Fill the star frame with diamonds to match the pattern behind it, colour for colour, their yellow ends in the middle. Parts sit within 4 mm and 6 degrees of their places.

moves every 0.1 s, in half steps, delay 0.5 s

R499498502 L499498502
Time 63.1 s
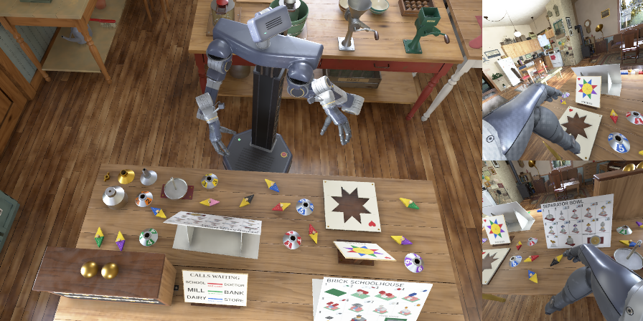C561 R483853469569571487470511405096t515488623i521606624m504606625r487607622l472604602e447882539 L599823456496586450434535566096t515512623i521394624m504394625r487393622l472396602e637842519

hold
Li501500500r500511501l500502501
Li502500500m501500500r500542494l502524507
Li502500500m502500500r502563467l506554496
Lr503549448l507560468
Lr502522458l505537455
Lr501503481l501510466
Ll500500486
Lr500500498l500498495
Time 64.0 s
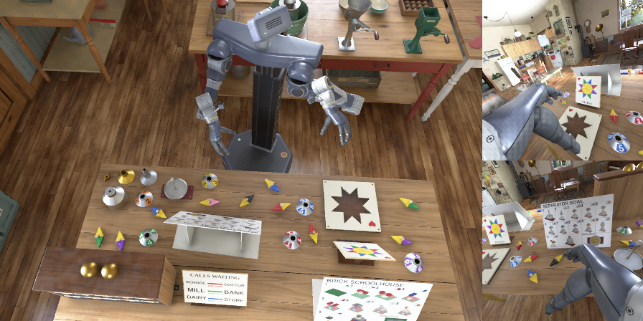C561 R483853469569571487470511405096t515488623i521606624m504606625r487607622l472604602e447882538 L599823456496586450434535566096t515512623i522395624m504394625r487411622l472403606e637842518

Lr500499496l501499497
Ri501500500r500489501l500498501 Lr500499496
Ri502500500m501500500r500458494l502476507 Lr500500498l500500499
Ri502500500m502500500r502437467l506446496 Lr500500499
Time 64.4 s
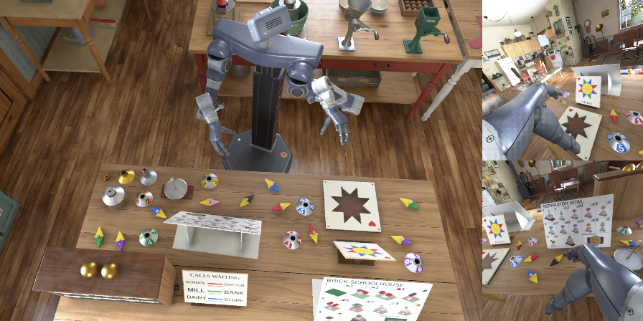C561 R483853469569571487470511405096t515488623i521606624m504606625r487607622l472604602e447882538 L599823456496586450434535566096t515512623i523394624m506394625r490461571l479462566e637842518

Rm502500500r503451448l507440468
Rl505463455
Rl501490466
Rl500500486
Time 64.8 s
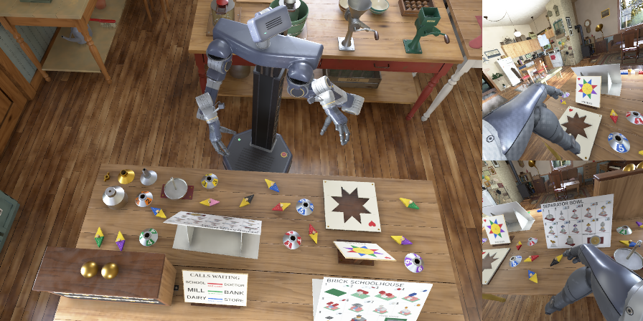C561 R483853469569571487470511405096t515488623i522605624m504606625r487598622l472602604e447882538 L599823456496586450434535566096t515512623i523394624m506394625r490460567l479461560e637842519

Rt500501500i500498501m500499500r500500495l500501494 Lt500499500i500502500m500501500
R486502504497500503500t500509501i500488501m500491500 L484504496500504500500t500491501i500512501m500509500
R468504502492500510500t500511501i500486501m500488500 L462512483501510502500t500488501i501515501m500512500
R445506502488502518500t500514501i501489500m500488500 L438522471501516502500t500486501i501513500m500512500
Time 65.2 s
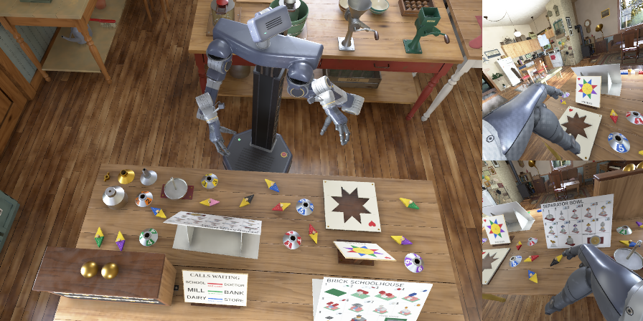C561 R483853469569571487470511405096t515488623i523606624m506606625r490540572l479537570e447882538 L599823456496586450434535566096t515512623i523394624m506394625r490460566l479461560e637842519

R431508504483504521500t500512500i501490500m500488500 L419532461501522502500t500489500i500512500m500512500
R423510506483506523500t500512500i500489500m500488500 L410538458501526502500t500488500i500512500m500512500e479516452
R423512508485508523500t500513500i500489500m500488500 L410542458501528502500t500487500i500513500m500512500e477522461
R424512510487510522500t500512500i500489500m500488500 L414546459498530501500t500488500i500512500m501512500e474534472
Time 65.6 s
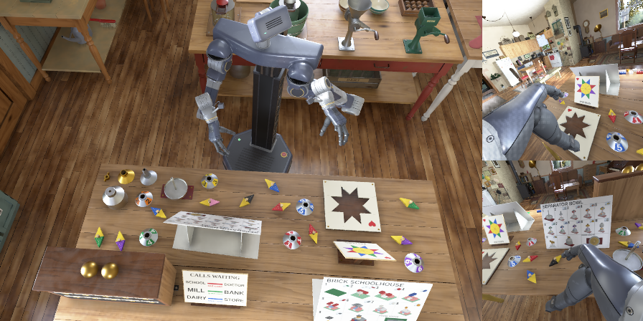C561 R481853469568572486470509405090t515493624i523597626m506601625r490540567l479539560e447882539 L597824455494586450435535568090t515507624i523403625m506400625r490460566l479461560e637842518

R425512512491512521500t500510500i500490500m500488500 L415548461496532499500t500490500i500505500m501512500e474540482
R425514512493514520500t500508500i500494500m500495500 L416550458496534499500t500492500i500504500m500505500e472542489
R425516512494514518500t500502500i500496500m500495500 L420552455497536497500t500497500m500505500e476540494
R426518509496512518500t500503500 L424552454497536495500t500501500i500501500m500501500e478530494
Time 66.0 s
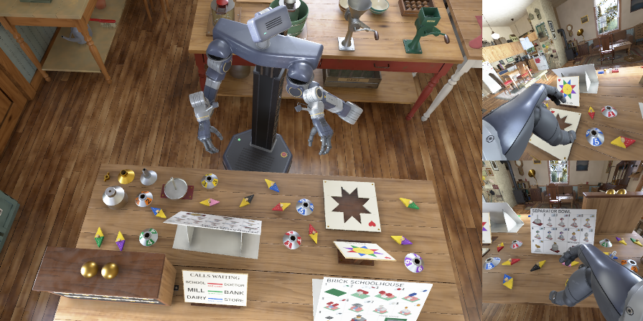C561 R465855469554580475467493406060t515509624i524583626m506585625r490540566l479539560e445884545 L579831446484587453448533579059t515491624i524420625m506415625r490460566l479461560e633844507

R427518507496512518500t500505499i500496499m500496499r500501499l500500499 L427548453498536494500t500495499i499504500m500505499r500500499l500500499e480520487
R432518508498510517500t500500499i500499500m500499500r500501500 L433544452500538494500t500499500i500501500m500501500e485510481
R433518505500510516500t500499500i500501500 L439540448500538494500t500493499i500503499m500503499e488498476
R436518502500508516500t500499500 L442536447500536494500t500501500i500498500m500499500e487488468
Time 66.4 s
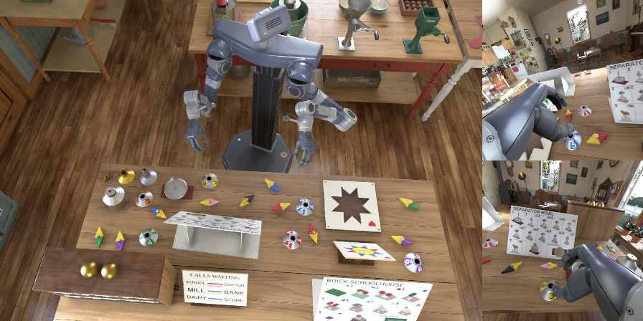C561 R448859470538585465460481410036t515521624i524572626m506573625r490540566l479539560e446887551 L559843436474586457469535589036t515479625i524428625m506427625r490460566l479461560e627852502

R438518502500508515500t500500501l501500501 L446532446502536493500r500500501l501500501
R445516502499506513500 L454528450504534493500
R455514502499504511500 L464520460502526493500
R471508501500502508500 L479510475501516498500
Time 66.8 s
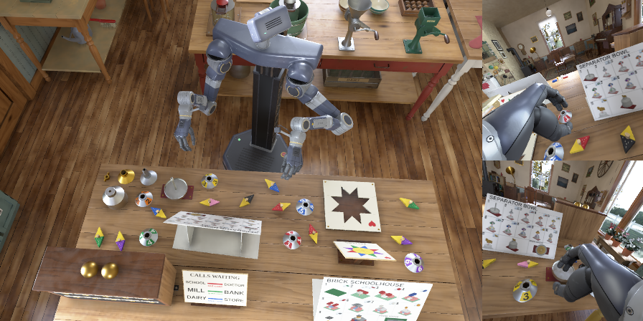C561 R431863472524589461456474414031t515524624i524569625m506570625r490540566l478539559e446888556 L543854425467588466497535593031t515476624i523431625m506431625r490460566l478461559e623856498

L494502491500506500500
hold
L502496501
hold
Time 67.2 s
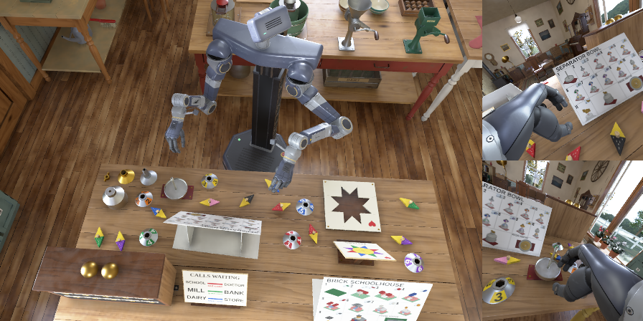C561 R418867471512591460455469416033t515523625i524570626m506570625r490541566l479539560e446888558 L531861414465591477524532592032t515477624i523429625m506430625r490460566l479461560e619852490

hold
hold
hold
L501498504
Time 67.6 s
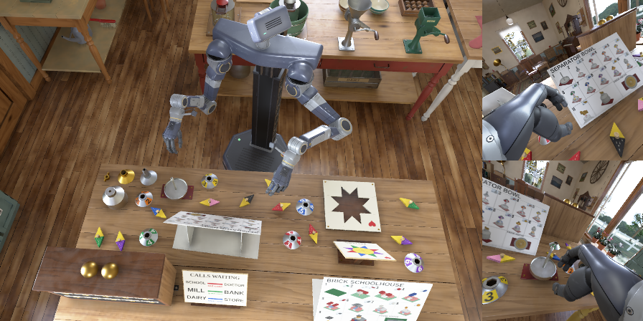C561 R415868471510591460455468417033t515523625i524571626m506570625r490541566l479539560e446888558 L529862412465591479529532590032t515477624i523429625m506430625r490460567l479461560e618850487

hold
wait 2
B501498500
B502494502
B504488503
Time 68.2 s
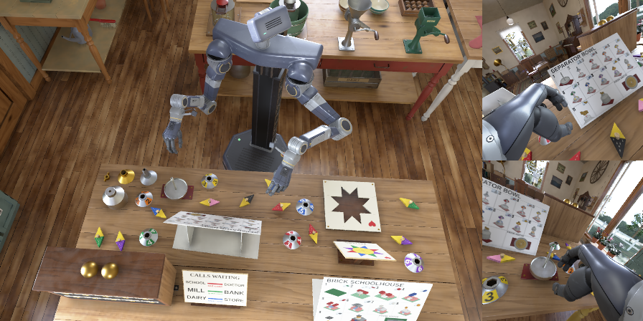C561 R415868471510591460455468417033t515523625i524571626m506570625r490541566l479539560e446888558 L529862412465591479528532590032t515477624i523429625m506430625r490460567l479461560e618850487

B506482505
B509476506
B511471508
B513466509
B514461511
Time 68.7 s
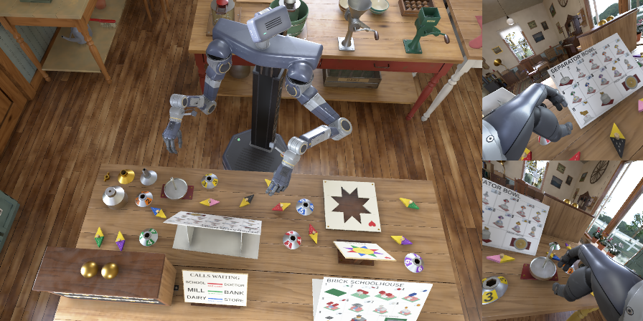C561 R415868471509591460455468416033t515523625i524571626m506570625r490541566l479539560e445888558 L529862412464591479528532591032t515477624i523429625m506430625r490460567l479461560e617850487

B516456512
B518452513
B519448514
B520444515
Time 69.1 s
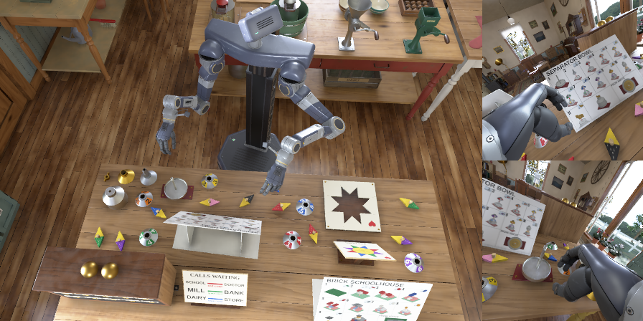C561 R406868470510591460457468416033t515523625i524570626m506570625r490541566l479539560e434888557 L521862413465591478526532591032t515477624i523429625m506430625r490460567l479461560e608850489

B522441516
B523439516
B523437517
B524435518
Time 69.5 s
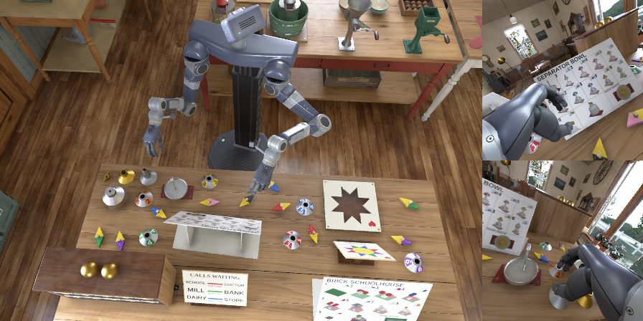C561 R389868466512591461460468414033t515523625i524570626m506570625r490541566l479539560e414888554 L506862413466591477523532592032t515477624i523429625m506430625r490460567l479461560e590850493

B525434518
B525433518
B525433518
L499498502 B524434518
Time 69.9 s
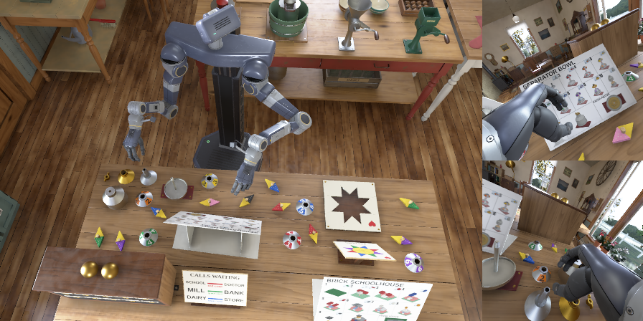C561 R366868460514591461464468412033t515523625i524570626m506570625r490541566l479539560e388888550 L486862413467591476519532593032t515477624i523429625m506430625r490460567l479461560e566850497

B524435517
B524436517
B523438517
B522441516
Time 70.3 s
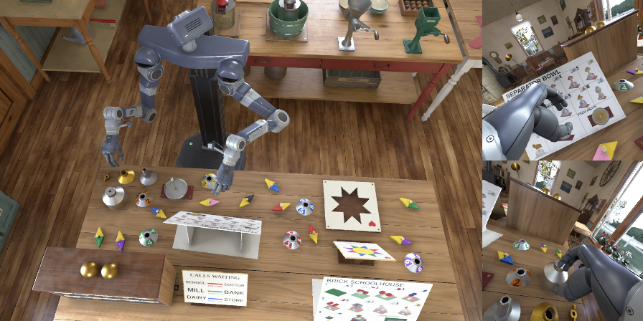C561 R341868452516591462469468410033t515523625i524570626m506570625r490541566l479539560e357888543 L463862412468591474513532594032t515477624i523429625m506430625r490460567l479461560e539850500

B521444515
B520447514
B518451513
B516455512
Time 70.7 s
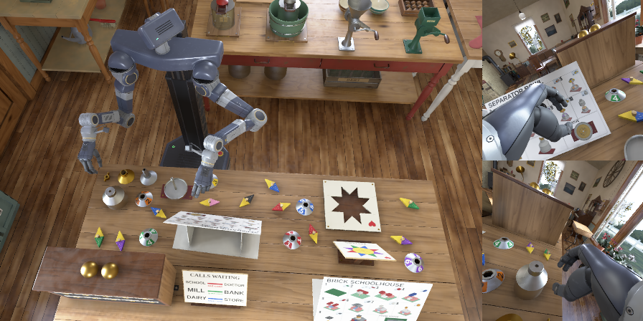C561 R316868443518591463474468409033t515523625i524570626m506570625r490541566l479539560e328888534 L441862410470591472508532594032t515477624i523429625m506430625r490460567l479461560e511850502

B514460511
B513465510
B511470508
R502498501 B509475507
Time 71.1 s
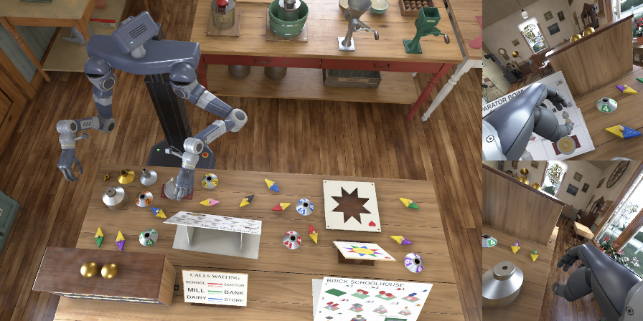C561 R295868433520591464478468408033t515523625i524570626m506570625r490541566l479539560e303888525 L421862406471591471504532595032t515477624i523429625m506430625r490460567l479461560e487850502

B507481505
B505487504
B503492502
hold
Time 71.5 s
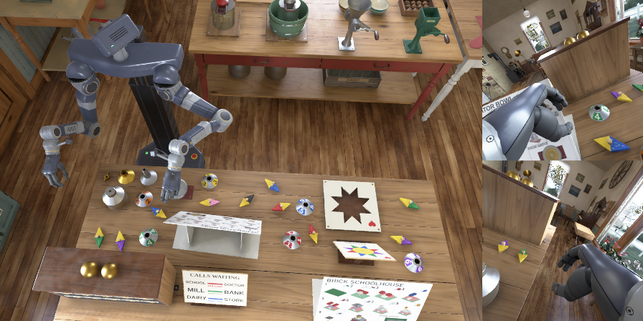C561 R281868426521591465482468407033t515523625i524571626m506570625r490541566l479539560e285888518 L407862404473591470500532595032t515477624i523429625m506430625r490460567l479461560e470850501

hold
hold
hold
hold
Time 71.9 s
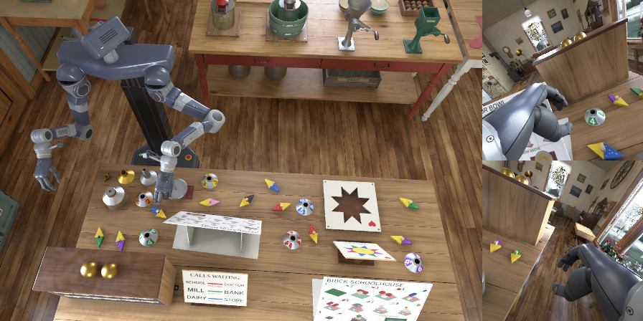C561 R273868422522591465483468407033t515523625i524571626m506570625r490541566l479539560e276888515 L400862402473591469499532595032t515477624i523429625m506430625r490460567l479461560e462850501

hold
R516508483500498500500
R534518464501496498500
R548526448503496497500
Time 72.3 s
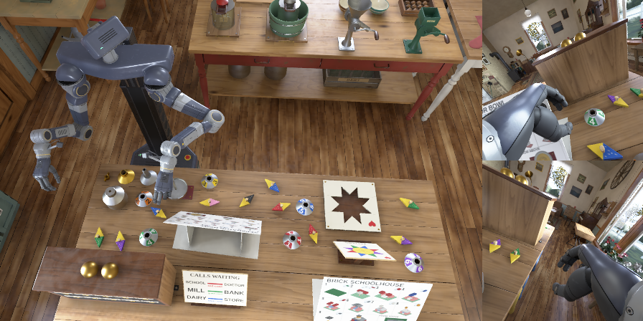C561 R274868422522591465483468407033t515523625i524571626m506570625r490541566l479539560e276888514 L400862402473591469499532595032t515477624i523429625m506430625r490460567l479461560e461850500

R556530438503494497500
R557532435501494498500
R558532437501494498500
R558532437501494498500
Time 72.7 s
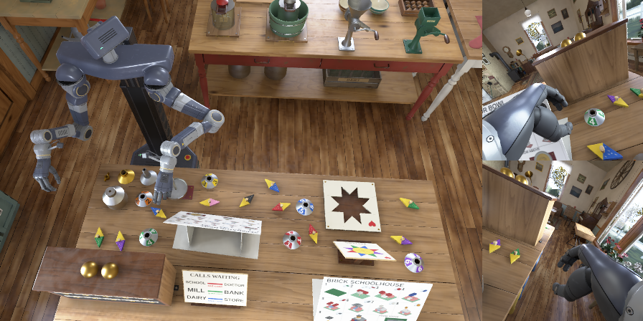C561 R275869421522591465484468407033t515523625i524571626m506570625r490541566l479539560e276888514 L400862402473591469499532595032t515477624i523429625m506430625r490460567l479461560e461850500

R558534437501496498500
R558538437501496498500
R558538437501494498500
R556538438501494498500
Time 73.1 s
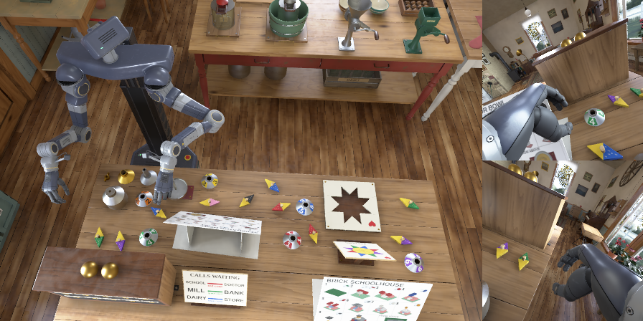C561 R287876407525592469487471405033t515523625i524571626m506570625r490541566l479539560e276886508 L400862402473591469499532595032t515477624i523429625m506430625r490460567l479461560e461850500

R554542438501494498500
R552548440501496498500
R548550446501496498500
R533546462
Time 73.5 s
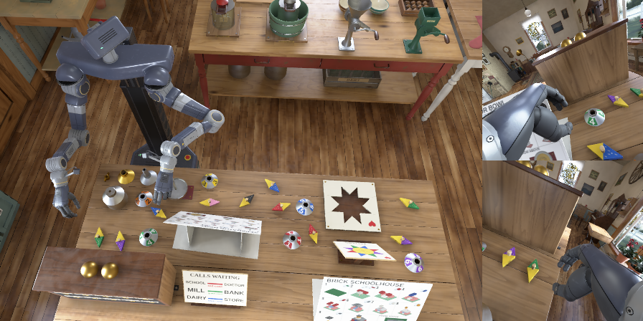C561 R300884393528592472491474404033t515523625i524571626m506570625r490541566l479539560e278883500 L400862402473591469499532595032t515477624i523429625m506430625r490460567l479461560e461850500

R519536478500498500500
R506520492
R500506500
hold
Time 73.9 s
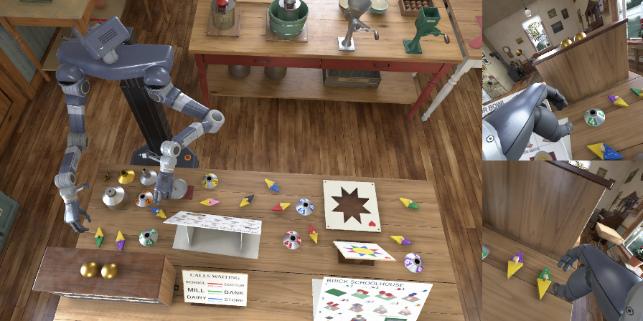C561 R312894379531592476495476403033t515523625i524571626m506570625r490541566l479539560e281877490 L400862402473591469499532595032t515477624i523429625m506430625r490460567l479461560e461850500

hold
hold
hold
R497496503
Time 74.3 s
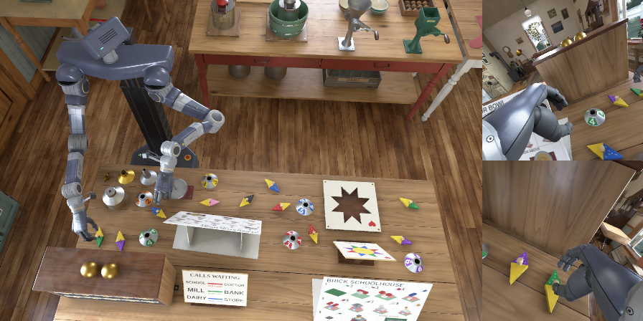C561 R318902372531592477497477403033t515523625i524571626m506570625r490541566l479539560e284874485 L400862402473591469499532595032t515477624i523429625m506430625r490460567l479461560e461850501

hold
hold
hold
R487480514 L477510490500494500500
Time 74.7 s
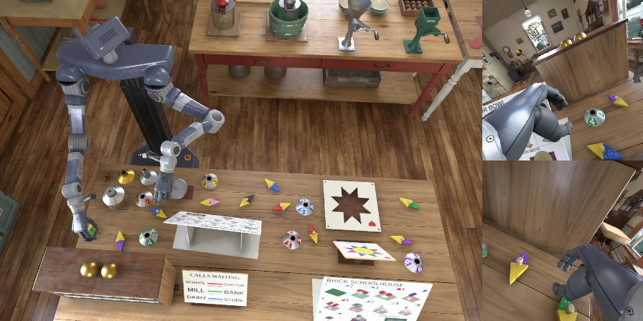C561 R318902373531592477497477403033t515523625i524571626m506570625r490541566l479539560e284874485 L400862402473591469499532595032t515477624i523429625m506430625r490460567l479461560e461850501

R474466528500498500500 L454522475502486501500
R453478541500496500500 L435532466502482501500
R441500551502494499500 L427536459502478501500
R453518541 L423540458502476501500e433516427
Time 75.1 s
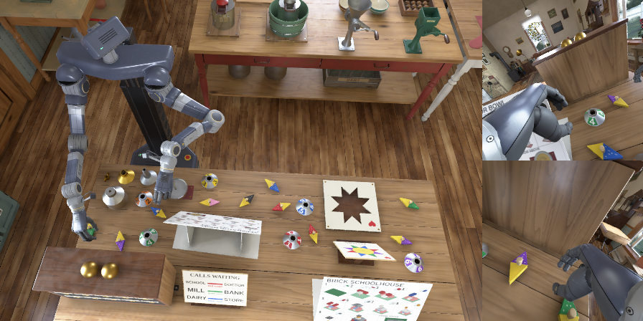C561 R317902373531592477496477403033t515523625i524571626m506570625r490541566l479539560e284875485 L400862402473591469499532595032t515477624i523429625m506430625r490460567l479461560e461850501

R474526526 L425540458502476501500e430510430
R491518513 L427542457501476502500e422510434
L427544457501476502500e418508439
L427544457501478504500e415502444
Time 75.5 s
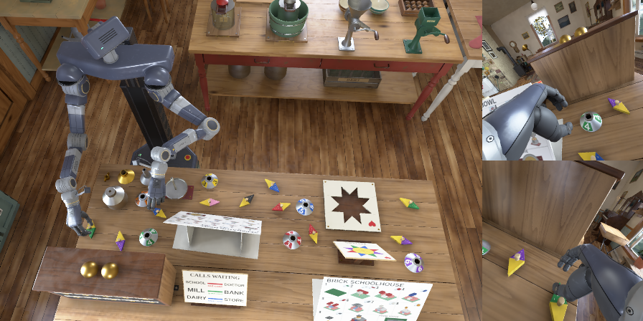C561 R310898379532592477498477403033t515523625i524571626m506570625r490541566l479539560e281877489 L390868395475591468488530595032t515477624i523429625m506430625r490460567l479461560e455854492

L427544459501478504500e410498451
L430546461501478502500e406494457
L430548461501478502500e401492462
L431552460501480504500e396490468
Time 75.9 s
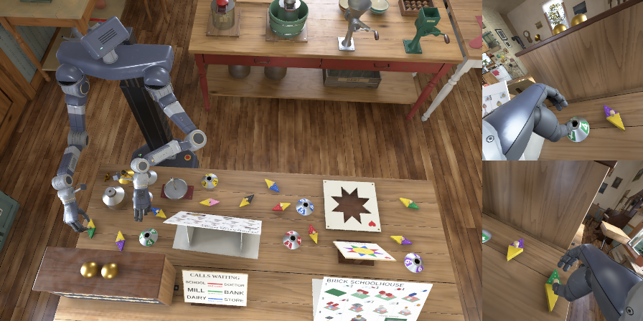C561 R305902384532592478499477403033t515523625i524571626m506570625r490541566l479539560e279881496 L374877385480592466470528591032t515477624i523429625m506430625r490460567l479461560e439857476

L439554465501482504500e396488476
L456550476501486502500e418490489
L476540486498492501500
L492520494498496501500
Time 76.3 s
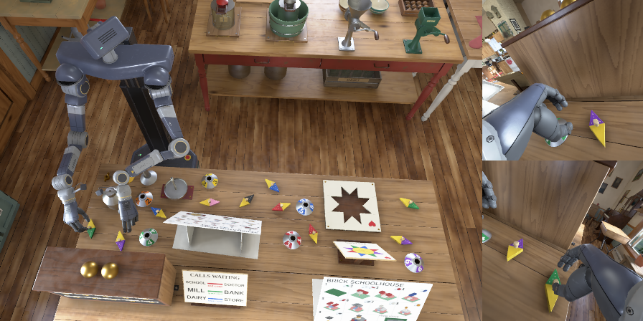C561 R305902384532592478499477403033t515523625i524571626m506570625r490541566l479539560e279881496 L358888375484592464455525585032t515477624i523429625m506430625r490460567l479461560e420857466

hold
R501498502
hold
hold
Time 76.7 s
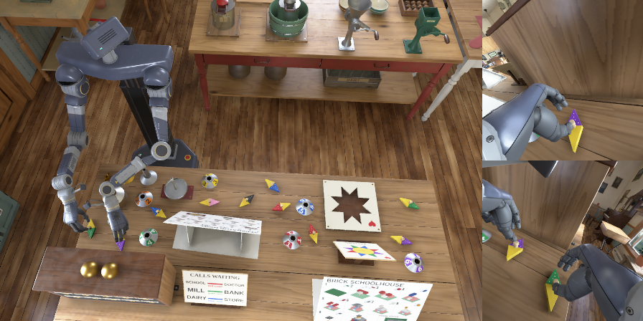C561 R305902384532592479499477403033t515523625i524571626m506570625r490541566l479539560e279881496 L346900368487592463444524579032t515477624i523429625m506430625r490460567l479461560e399855461

hold
hold
R502498501
hold
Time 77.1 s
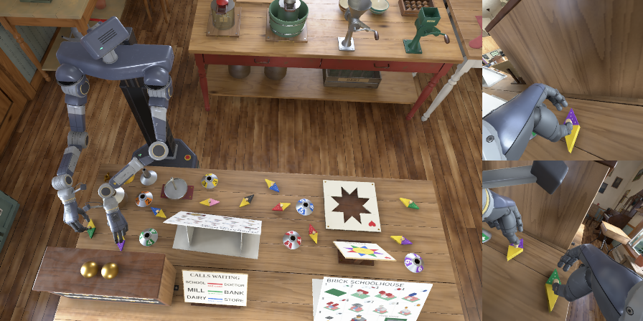C561 R305902384532592479499477403033t515523625i524571626m506570625r490541566l479539560e279881496 L345902368487592463443524579032t515477624i523429625m506430625r490460567l479461560e396854461

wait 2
R502520501t500506500i500494500m500495500 L503520503t500496500i500505500m500504500
R502540501 L505540503
R502540501t500506500i500494500m500495500 L502538501t500496500i500505500m500504500
R501526502t500505500i500494500m500495500 L501524502t500497500i500505500m500504500
R501514502t500505500i500494500m500495500 L501512504t500497500i500505500m500504500
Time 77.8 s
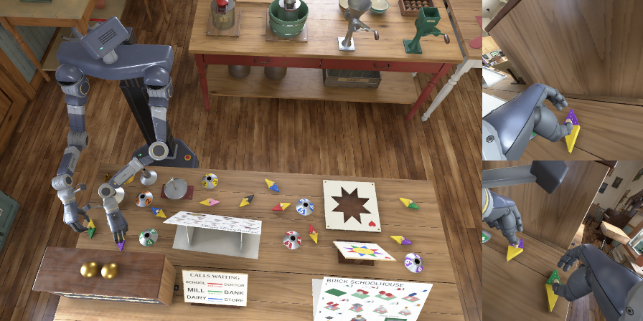C561 R305902384532592478499477403033t515523625i524571626m506570625r490541566l479539560e279881495 L345902368487592463443524579032t515477624i523429625m506430625r490460567l479461560e396854461

Rt500505500i500494500m500495500 L501504504t500497500i500505500m500504500
R502500501t500506500i500494500m500495500 L501500502t500496500i500505500m500504500
Rt500506500i500494500m500495500 Li500505500m500504500
Rt500502499i499498499m500499499 Lt500497500i500506500m500504500
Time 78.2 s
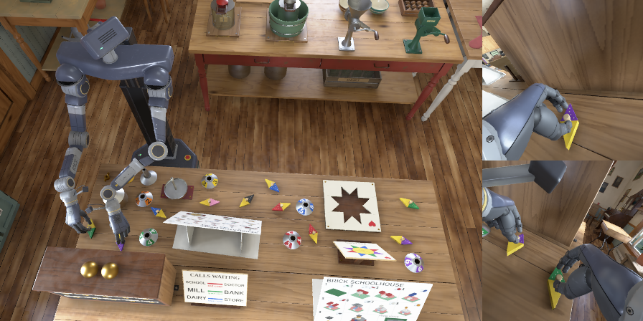C561 R305908384532592479499477403021t515529625i524565626m506565625r490541566l479539560e280882497 L346908368487592463443524579024t515473624i523434625m506434625r490460567l479461560e394856462

Rt500507497i499497498m500497498r500500499l500500499 Lt500496500i500506499m500504500
Rt501511496i499496498m500495497r500500497l500500497 Lt500501500i500501499m500505500
Rt501513496i499494498m500494497 Lt500497499i500502499m500501499r500500499l500500499
Rr500500497l501500497 Lt500492498i499504499m500502498r500500497l500500498
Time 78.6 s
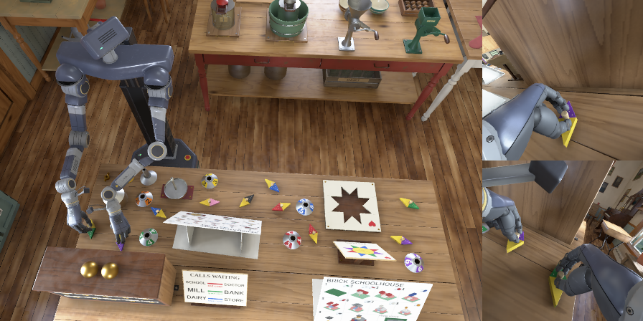C561 R305910384532592478499477403010t515534625i524558626m506559626r490541566l479539560e280882497 L345910368487592463443524579015t515469624i523440626m506439625r490460567l479461560e394857462

Rr500500497l501501497 Lt501489497i499505499l500500497
R501496502t501511496 Lt500492498i499504499r500500497
R501488502r500500497l500500498e490494494 L501488502m499505498r500500497l501500497
R501476502r500500497l500500498 L501476502i499504498r500500497
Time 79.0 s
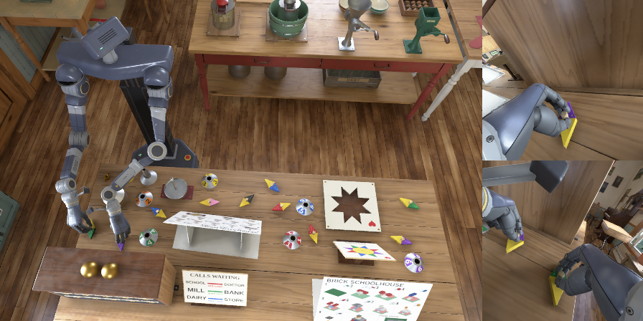C561 R305911384532592479499478403007t515535624i524557625m506559625r490541565l479539559e280882497 L345910368487592463443524579009t515468625i524445625m507443626r490460567l479461560e393857462

R499462502 L502462501t501493498r500500497l500499498
R500450506r500501497l500501498 L505450505i499503499r500500497l500500498
R487430522496498501500 L515430517500506500500e542488493
R474416542494498502500 L529414530499512498500r500499497l500499498e570490498
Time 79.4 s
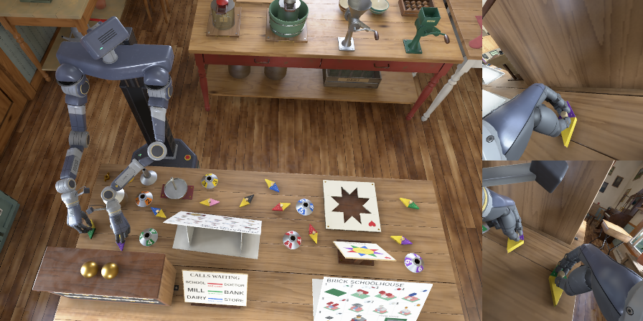C561 R305910384532592479499478403006t515536624i524556625m506559625r490541561l479540555e280882497 L345910368487592463443524579007t515466624i524446626m507442625r490460563l479461557e393857462

R464418559492498500500r499501499l500501499 L544412542497518495500t500492498i499504499l500499498e589500509
R458426569490498501500 L555420552495522495500t500491497m500505498e599508521
R455430572488498501500 L561428558493526496500t500490497i499505498m500506498r499499499l500499499e602510533
R454432574488498501500 L564434562492528494500e601508544
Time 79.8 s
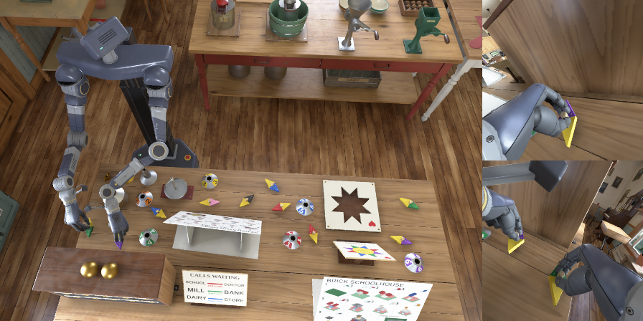C561 R305903384532592478499477403006t515536624i524556625m506559625r491541558l479540553e278881496 L346903368487592462443524579007t516466624i524446625m506442625r490460560l479460554e396855461

R452436577488498503500 L566440563493528496500t500490497r500498499l500499499e598504550
R450440577488498501500 L567444565493530496500i499504499
R448442578488498501500 L569446566493530496500
R448442578488498501500 L569446566493530496500e591492579
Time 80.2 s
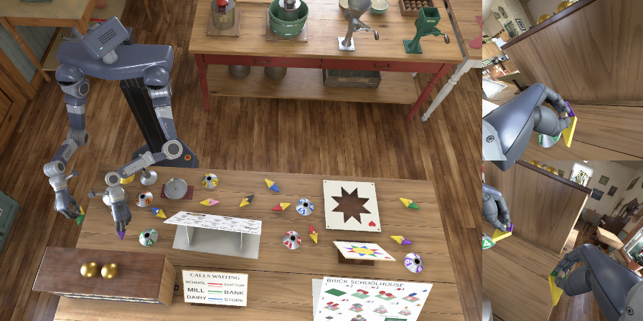C561 R297885395532591473501471404006t515536624i524556625m506559625r490542557l478541551e276884503 L354884376485591462454528584006t516466624i523447625m506442625r491459557l479459552e415855463

R449442580488496501500 L570450568491532498500e588484588
R449444580488496501500 L572452568491532498500e583480600
R447444580488498501500 L572454570491532498500e574472608
R446448578487498499500 L574456569489532499500e569458618
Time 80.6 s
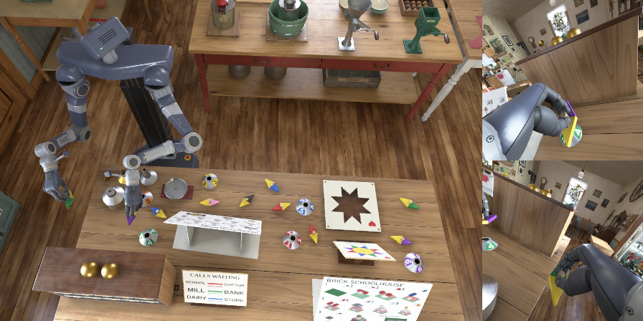C561 R287871411531588464502462408006t515536624i524556625m506559625r490542556l478541551e275888512 L369870389480589460474535590006t516465624i524447625m506443625r490458556l478458551e437857475

R454456568489498499500 L574460569490532501500e558450625
R463464555492498500500 L575462571492532502500e530478622
R477478531 L576464569490532503500e497526606
L573470565490532503500e479546584
